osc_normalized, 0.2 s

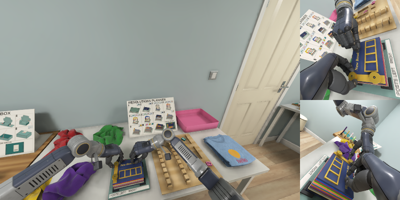R 493 -13 84, 1 44 -90, 0 90 44, 0, tips 15 39 123, 16 59 125, 6 44 74, -10 40 66, -22 39 59. L 504 88 86, 0 1 -100, -52 86 0, 17, tips 19 -31 124, 24 -64 125, 6 -61 125, -9 -40 59, -21 -40 53. Base. Head -12 24. Camera 121 -19 616, 89 -19 -41, -21 -98 0

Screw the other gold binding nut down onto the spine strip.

[0.000, 0.000, 0.000, 0.000, 0.000, 0.000, 0.43, 0.000, 0.000, 0.000, 0.000, 0.000, 0.000, 0.000, 0.000, 0.000, 0.000, 0.000, 0.000, 0.000, 0.000, 0.000, 0.005, -0.003, 0.000, 0.009, -0.003, -0.531, 0.96, 0.000, 0.000, 0.000, 0.000, 0.000, 0.000, 0.000, 0.000, 0.000, 0.000, 0.000, 0.000, 0.000, 0.000, 0.000, 0.000, 0.000, 0.000, 0.000, 0.000]
